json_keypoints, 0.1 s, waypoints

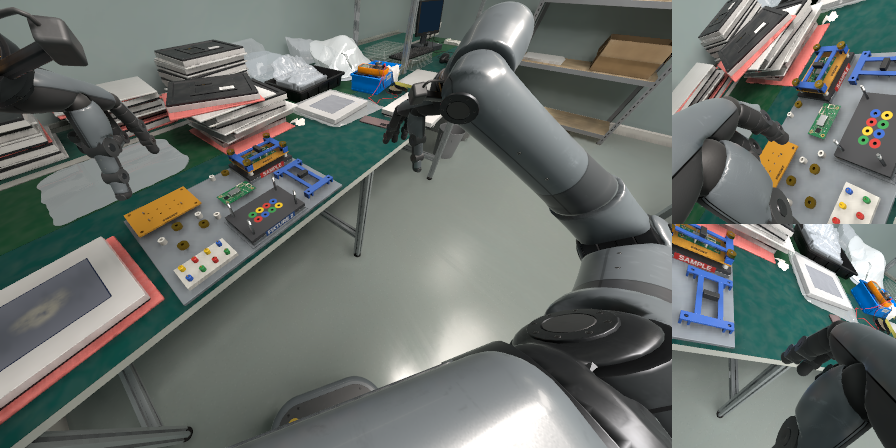R 505 -291 264, 0 0 -100, 100 0 0, 96, tips 17 -13 122, 29 106 123, 6 107 125, -18 107 121. L 474 176 339, 0 0 -100, -100 0 0, 67, tips 17 12 122, 28 -100 125, 6 -44 75, -13 -40 68. Base. Camera 125 -23 526, 63 -19 -75, -29 -96 0
{"right": {"points": [504.7, -291.0, 383.7, 446.6, -290.9, 263.8, 562.6, -290.9, 263.7], "thumb": [16.8, -12.7, 121.9], "index": [29.1, 106.0, 123.5], "middle": [5.6, 107.0, 124.6], "ring": [-18.0, 106.8, 121.1]}, "left": {"points": [474.5, 176.1, 459.2, 430.9, 176.1, 339.2, 517.9, 176.1, 339.2], "thumb": [16.9, 11.5, 122.2], "index": [28.5, -100.0, 124.7], "middle": [5.6, -43.8, 75.3], "ring": [-13.1, -39.8, 67.6]}, "base": [0.0, 0.0, 0.000]}

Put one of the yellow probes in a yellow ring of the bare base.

{"right": {"points": [504.8, -289.6, 384.0, 446.7, -289.6, 264.0, 562.7, -289.6, 264.0]}, "left": {"points": [476.5, 183.9, 445.1, 439.9, 183.9, 325.1, 513.2, 184.0, 325.1], "thumb": [16.9, 1.0, 123.8], "index": [27.9, -88.1, 122.7], "middle": [5.6, -43.8, 75.0], "ring": [-13.0, -39.9, 67.0]}}
